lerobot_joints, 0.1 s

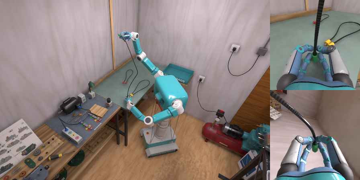R joints 122 62 -31 54 96 -57 24, 501 -269 1641, 74 63 23, 15 -49 86, 14, tips 0 -11 121, 9 0 122, 0 17 124, -18 0 123. L joints 65 14 -62 74 -63 31 -104, 460 -184 909, -5 -96 -27, -71 -16 68, 20, tips 0 13 122, 13 0 122, 0 -20 124, -19 0 124. Torso joints 386. Base. Camera 745 1172 2226, -20 -73 -65, -97 24 4
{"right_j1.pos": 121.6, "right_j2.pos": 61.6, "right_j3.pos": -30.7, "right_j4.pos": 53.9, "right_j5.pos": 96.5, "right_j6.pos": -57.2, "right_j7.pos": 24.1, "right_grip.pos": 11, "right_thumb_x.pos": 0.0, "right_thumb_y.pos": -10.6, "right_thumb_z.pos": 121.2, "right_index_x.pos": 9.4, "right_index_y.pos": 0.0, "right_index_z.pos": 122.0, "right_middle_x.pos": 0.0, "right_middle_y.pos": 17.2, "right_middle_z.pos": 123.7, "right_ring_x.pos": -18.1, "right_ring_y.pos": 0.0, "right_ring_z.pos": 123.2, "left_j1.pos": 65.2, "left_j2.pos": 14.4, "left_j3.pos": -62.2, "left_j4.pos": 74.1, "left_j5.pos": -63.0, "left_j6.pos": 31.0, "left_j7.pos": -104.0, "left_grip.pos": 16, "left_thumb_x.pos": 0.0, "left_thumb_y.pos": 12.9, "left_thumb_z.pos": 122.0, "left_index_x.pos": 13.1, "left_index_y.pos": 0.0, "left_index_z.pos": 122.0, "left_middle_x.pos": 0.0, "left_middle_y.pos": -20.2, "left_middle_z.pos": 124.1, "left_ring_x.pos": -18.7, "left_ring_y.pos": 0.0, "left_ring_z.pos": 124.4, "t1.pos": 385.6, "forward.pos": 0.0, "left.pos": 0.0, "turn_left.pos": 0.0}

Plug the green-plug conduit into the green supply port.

{"right_j1.pos": 121.6, "right_j2.pos": 61.6, "right_j3.pos": -30.8, "right_j4.pos": 53.9, "right_j5.pos": 96.5, "right_j6.pos": -57.2, "right_j7.pos": 24.2, "right_grip.pos": 0, "right_thumb_x.pos": 0.0, "right_thumb_y.pos": 10.2, "right_thumb_z.pos": 107.3, "right_index_x.pos": -18.3, "right_index_y.pos": 0.0, "right_index_z.pos": 98.9, "right_middle_x.pos": 0.0, "right_middle_y.pos": -20.2, "right_middle_z.pos": 96.9, "right_ring_x.pos": 17.8, "right_ring_y.pos": 0.0, "right_ring_z.pos": 97.5, "left_j1.pos": 65.2, "left_j2.pos": 14.4, "left_j3.pos": -62.2, "left_j4.pos": 74.1, "left_j5.pos": -63.0, "left_j6.pos": 31.0, "left_j7.pos": -104.0, "left_grip.pos": 0, "left_thumb_x.pos": 0.0, "left_thumb_y.pos": -10.1, "left_thumb_z.pos": 107.1, "left_index_x.pos": -17.9, "left_index_y.pos": 0.0, "left_index_z.pos": 99.0, "left_middle_x.pos": 0.0, "left_middle_y.pos": 18.8, "left_middle_z.pos": 97.1, "left_ring_x.pos": 20.3, "left_ring_y.pos": 0.0, "left_ring_z.pos": 96.4, "t1.pos": 385.7, "forward.pos": 0.0, "left.pos": 0.0, "turn_left.pos": 0.0}
